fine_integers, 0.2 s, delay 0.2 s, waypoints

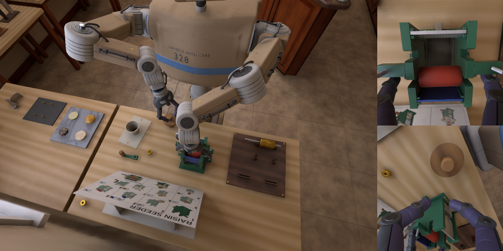R 287 -78 144, 15 21 -97, -82 58 0, 28, tips 0 -23 146, 0 22 146. L 418 63 105, -11 1 -99, -2 100 1, 126, tips 0 75 146, 0 -74 147. Base. Camera 706 153 913, -45 -16 -88, -26 97 -4
28685,-7786,14367,-13400,25806,1757,2826,0,-2263,14615,0,2222,14621,41796,6252,10503,379,-30349,-168,12610,0,7456,14616,0,-7383,14677,0,0,0

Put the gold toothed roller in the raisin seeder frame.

28694,-7764,14368,-13407,25811,1735,2836,0,-2285,14621,0,2176,14638,41274,7506,15107,383,-30346,-165,12478,0,6805,14667,0,-6832,14728,-16,-15,-1
